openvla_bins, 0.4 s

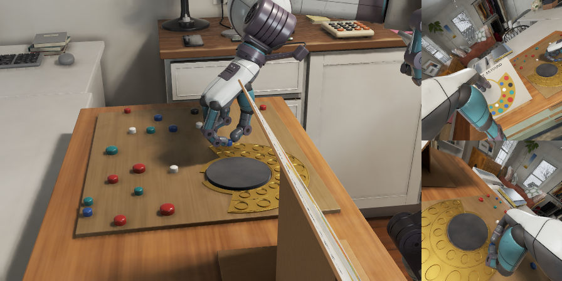R 33 5 1021, 2 91 42, -85 24 -48, 2, tips 24 41 134, 27 71 136, 9 55 79. L 287 -88 539, 2 90 43, 99 -8 11, 119, tips 21 14 152, 30 -130 154, 6 -130 154. Base. Camera 479, -2 -90 -43

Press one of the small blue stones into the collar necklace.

128 134 132 128 128 128 0 129 126 129 128 130 130 128 128 130 128 128 128 128 128 128 255 128 128 128 128 128 128 128 128 128 128 128 128
